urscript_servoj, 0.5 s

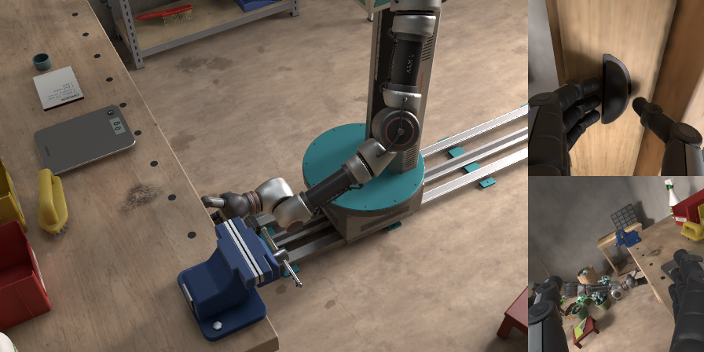R joints 51 29 -20 95 112 -69 73, 657 -112 417, 10 99 -7, 91 -12 -40, 126, tips 0 -75 145, 23 74 147, 0 74 147, -23 74 147. L joints 22 30 -30 55 -133 -32 -7, 743 364 45, 99 -1 14, -14 0 99, 38, tips 0 29 145, 23 -26 147, 0 -26 147, -23 -26 147. Torso joints 655. Base. Camera 956 1357 1255, -26 -63 -73, -89 45 -6
servoj([0.8970, 0.5117, -0.3500, 1.6583, 1.9559, -1.2074, 1.2660]) # right
rq_move(0) # right
set_thumb([0.000, -0.075, 0.145]) # right
set_index([0.023, 0.074, 0.147]) # right
set_middle([0.000, 0.074, 0.147]) # right
set_ring([-0.023, 0.074, 0.147]) # right
servoj([0.3794, 0.5192, -0.5245, 0.9588, -2.3183, -0.5503, -0.1270]) # left
rq_move(179) # left
set_thumb([0.000, 0.029, 0.145]) # left
set_index([0.023, -0.026, 0.147]) # left
set_middle([0.000, -0.026, 0.147]) # left
set_ring([-0.023, -0.026, 0.147]) # left
set_torso([0.655])
set_base([0.000, 0.000, 0.0000])

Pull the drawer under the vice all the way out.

servoj([0.3934, 0.5186, -0.5225, 0.9611, -2.3110, -0.5303, -0.1348]) # left
rq_move(244) # left
set_thumb([0.000, 0.007, 0.139]) # left
set_index([0.023, -0.011, 0.144]) # left
set_middle([0.000, -0.011, 0.144]) # left
set_ring([-0.023, -0.011, 0.144]) # left
set_base([0.000, 0.000, 0.0001])
